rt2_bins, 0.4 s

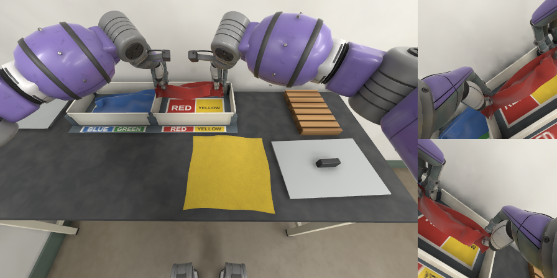R 640 -25 131, 3 0 -100, 100 5 3, 1, tips 15 40 124, 21 55 125, 3 55 125, -13 50 122. L 641 156 131, 3 0 -100, -100 4 -3, 0, tips 15 -41 123, 22 -53 126, 5 -52 125, -12 -47 121. Base. Head 0 54. Camera 169 0 471, 58 0 -81, 0 -100 0

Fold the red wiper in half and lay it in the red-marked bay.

0 97 156 131 128 128 128 255 128 128 128 128 128 128 128 128 128 128 128 128 97 157 131 128 128 128 255 128 128 128 128 128 128 128 128 128 128 128 128 128 128 128 128 128
